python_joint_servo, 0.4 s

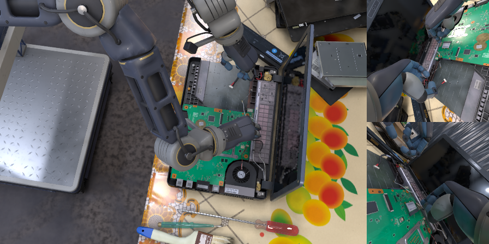R joints -10 79 -40 80 -42 -69 49, 871 -168 42, 39 24 -89, 76 46 46, 0, tips 17 37 67, 15 38 104, 5 37 62, -8 34 56. L joints 9 65 37 81 112 -22 -145, 819 -36 73, -11 5 -99, -89 44 12, 8, tips 15 -25 90, 15 -54 92, 6 -37 62, -8 -34 55. Torso joints 549. Camera 790 -483 936, -8 33 -94, 99 16 -2
right.servo_j([-0.173, 1.387, -0.706, 1.404, -0.731, -1.212, 0.857])
right.gripper.move(0.000)
right.move_thumb(0.017, 0.037, 0.067)
right.move_index(0.015, 0.038, 0.104)
right.move_middle(0.005, 0.037, 0.062)
right.move_ring(-0.008, 0.034, 0.056)
left.servo_j([0.161, 1.142, 0.649, 1.410, 1.954, -0.381, -2.538])
left.gripper.move(0.008)
left.move_thumb(0.015, -0.025, 0.090)
left.move_index(0.015, -0.054, 0.092)
left.move_middle(0.006, -0.037, 0.062)
left.move_ring(-0.008, -0.034, 0.055)
torso.move(0.549)

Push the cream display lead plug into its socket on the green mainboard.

right.servo_j([-0.109, 1.427, -0.718, 1.320, -0.786, -1.379, 0.829])
right.move_index(0.015, 0.040, 0.105)
right.move_middle(0.005, 0.036, 0.063)
right.move_ring(-0.009, 0.034, 0.056)
left.servo_j([0.160, 1.143, 0.648, 1.409, 1.953, -0.380, -2.538])
left.gripper.move(0.007)
left.move_index(0.015, -0.054, 0.091)
left.move_ring(-0.009, -0.034, 0.054)
